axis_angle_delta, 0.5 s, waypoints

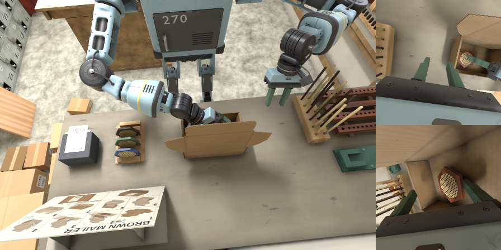R 469 89 59, 21 69 -70, 0 -71 -70, 110. L 438 276 196, 35 -10 -93, -2 -99 10, 40. Base. Camera 838 -39 840, -47 0 -89, 8 100 -4

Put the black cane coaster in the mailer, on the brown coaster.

right position: -0.2 -2.4 3.4; rotation: -0.97 0.26 -0.02 1.1; gripper: 7.3
